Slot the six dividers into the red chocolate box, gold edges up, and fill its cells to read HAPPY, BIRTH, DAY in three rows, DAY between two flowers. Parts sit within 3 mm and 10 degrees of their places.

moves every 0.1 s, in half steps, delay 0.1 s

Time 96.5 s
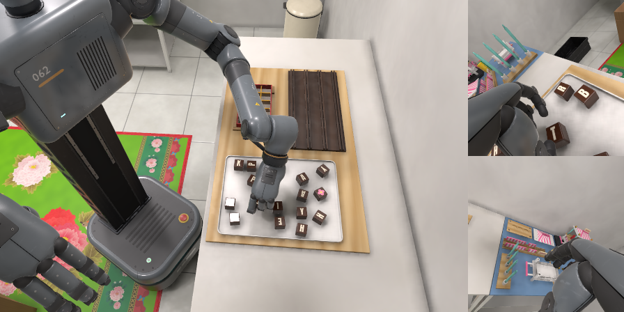C556 R443609285500600498583499444096t517487622i529606623m506607625r482607621e350617277 L514711353500600500531501595022t518480608i526428609m506456575r487460566e484658456

L492508500
L490514502502502500500
L492518502
L494518499
L494512499
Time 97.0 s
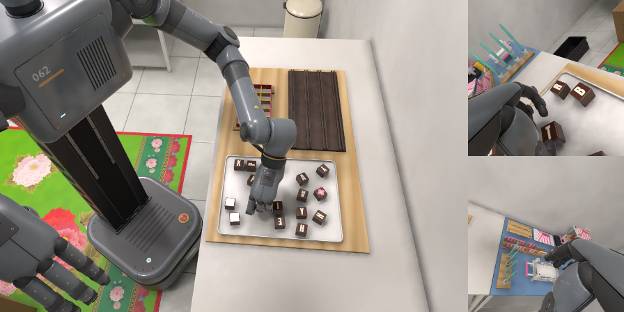C556 R443609285500600498583499444096t517487622i529606623m506607625r482607621e350617277 L513714354500600500532500595022t518480608i526428609m506456575r487460566e484658456

hold
L496502501
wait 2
Lt500495500i500505500
hold
Li500505500
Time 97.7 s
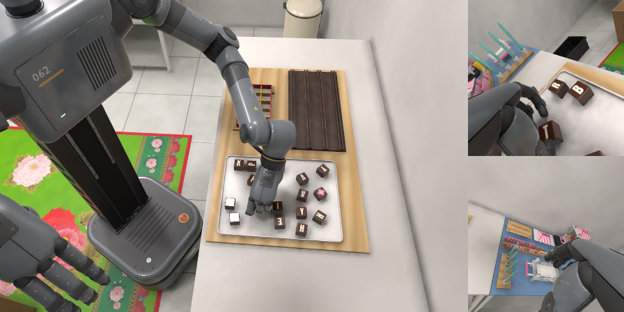C556 R443609285500600498583499444096t517487622i529606623m506607625r482607621e350617277 L513715354500600500532500595016t518477608i526431609m506456575r487460566e484659456

Li500505500
Lt500498500i500505500
Li499505500
Lt499497500i499505500
Lt500499499i500502499
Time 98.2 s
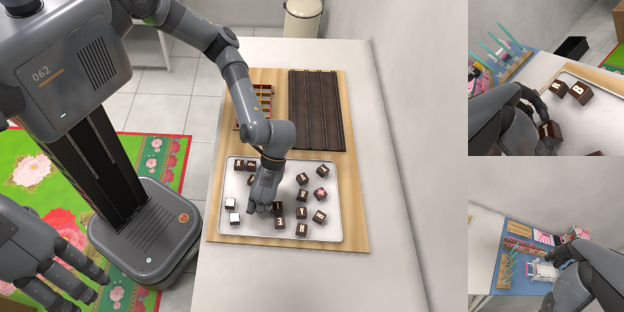C556 R443609285500600498583499444096t517487622i529606623m506607625r482607621e350617277 L513715354500600500532500595012t517475608i525437610m506456575r487460566e484659456

Lt500498498i500502498m500500497r500500497
hold
L496498499t501496499i500505499m500500497r500500497
L496490499m500500497r500500497
L498476498
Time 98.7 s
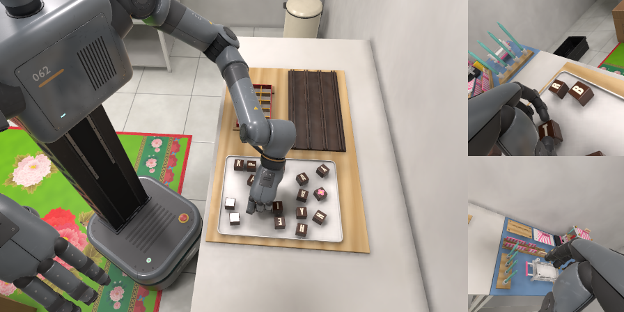C556 R443609285500600498583499444096t517487622i529606623m506607625r482607621e350617277 L513713354500600500532500595011t518474608i525437610m506456570r487460562e484658456

L496462501m500500497r500499498
L497458515500490500500
L498468535500476500500
L495486562500458500500
L497496587500442500500
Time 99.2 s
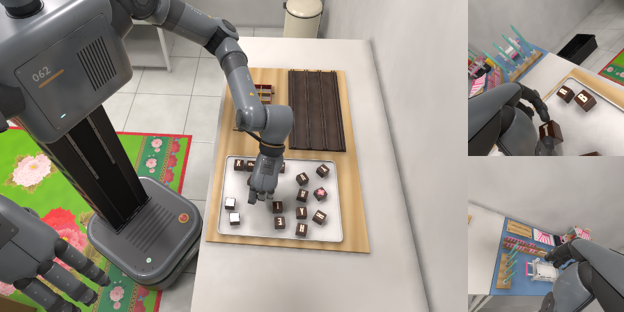C556 R444609284500600498583499444096t517487622i529606623m506607625r482607621e350617277 L513705361499600500515500599011t518474608i525437610m506456568r487459560e481656466

L496500601502434500500
L495502606502432498500e417498588
L494504604502432498500e406502574
L494504604502432500500e403502560
L496504603502430500500
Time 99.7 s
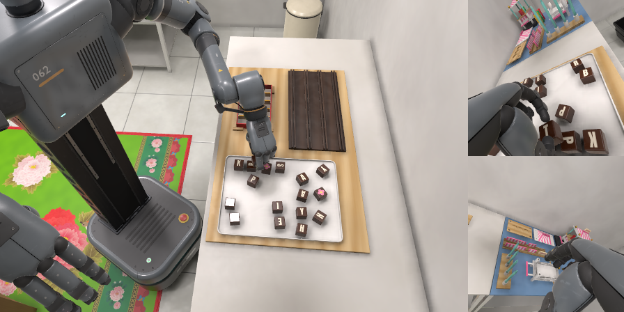C556 R443609285500600498583499444096t517487622i529606623m506607625r482607621e350617277 L513705389499600499453500588011t518474608i525437610m506456568r487459560e456657489

L497504605502430500500
L495504606502430500500
L495506606502430500500
L495506606502430500500
L495506606502430500500
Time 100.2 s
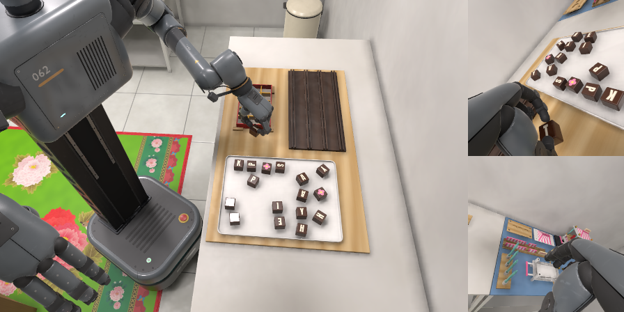C556 R443609285500600498583499444096t517487622i529606623m506607625r482607621e350617277 L514705421499600499406500535011t518474608i525437610m506456568r487459560e426659493

L495506599502432500500
L494508592502438500500
L493512571504452499500
L495518542504472499500
L496518517502488500500
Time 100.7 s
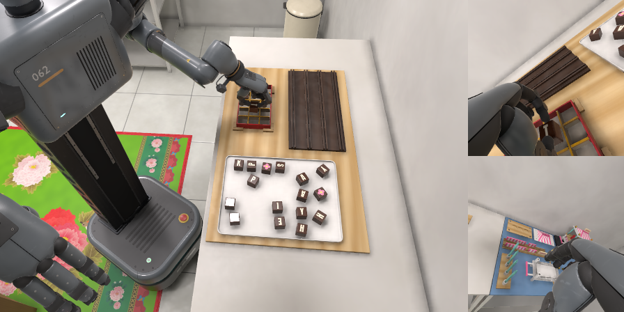C556 R443609285500600498583499444096t517487622i529606623m506607625r482607621e350617277 L514706439500600500400500494011t518474608i525437610m506456568r487459560e410661487

L497514503
L496510499
hold
Li499505497m500500499r500499499
hold
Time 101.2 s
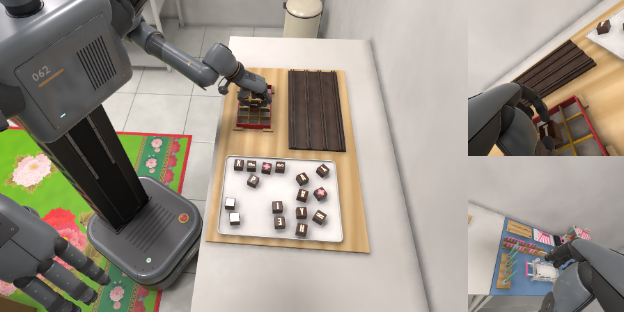C556 R443609285500600498583499444096t517487622i529606623m506607625r482607621e350617277 L514708440500600500400500492011t518474608i525437610m506456568r487459560e409661486

hold
hold
hold
L493504497
hold
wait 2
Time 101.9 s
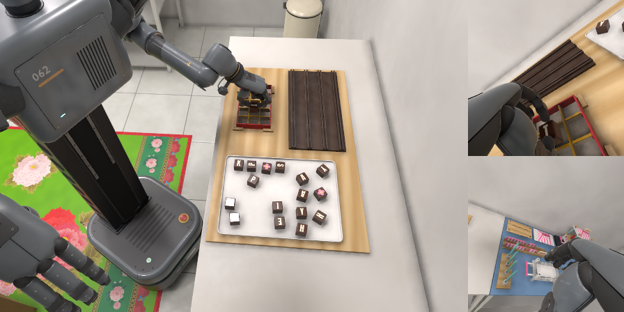C556 R443609285500600498583499444096t517487622i529606623m506607625r482607621e350617277 L514708440500600500400500492011t518474608i525437610m506456567r487458560e409661486

L495506497
L495514497500502500500
L497524497498502498500
L498532498
L496528499
L496516499
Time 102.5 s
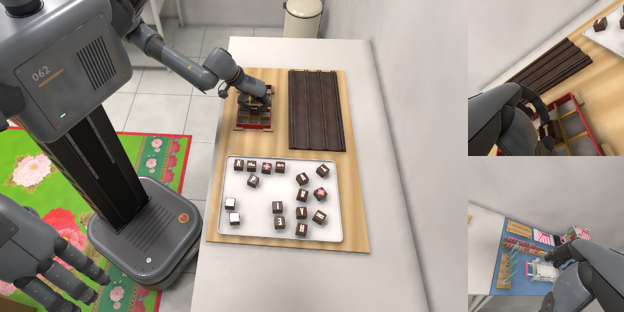C556 R443609285500600498583499444096t517487622i529606623m506607625r482607621e350617277 L514713439500600499400500493011t518474608i525437610m506456567r487458560e408662485

L496508499
hold
hold
hold
Lt500498499i500503498
Lt501500500i500501500
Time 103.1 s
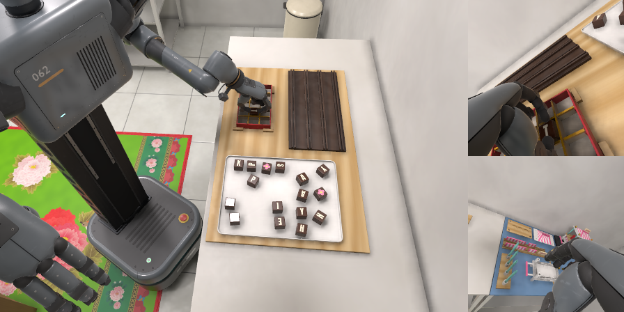C556 R443609285500600498583499444096t517487622i529606623m506607625r482607621e350617277 L514715439501600499400501493011t518474608i525437610m506456567r487458560e408662485

Lt500501500i500499500
Lt500502500i500498500
L496496499t499503500i500497500
L495488497t500507501i501492500m500500503r500501503
L500478490500504500500t500504499i501493499m500500505r500501505
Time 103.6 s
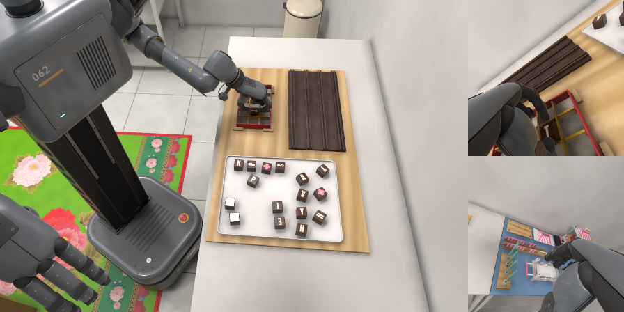C556 R443609285500600498583499444096t517487622i529606623m506607625r482607621e350617277 L514713439501600499400501493017t517478609i526433610m506456568r487458560e408662485

L506470480500508500500m500500506r500501505
L519478457500516500500r500501504
L534488433500524500500m500500503
L543498417502530502500e613524493
L546500410502532500500e620520486
